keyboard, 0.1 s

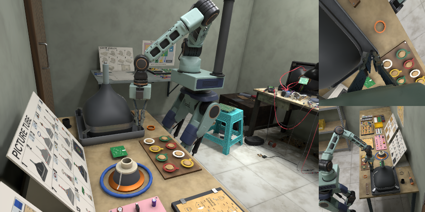R -70 408 894, 0 100 0, 100 0 0, 8. Base. Camera 480, 2 34 94, 100 -6 0

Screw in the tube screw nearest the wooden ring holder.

> q11 z7
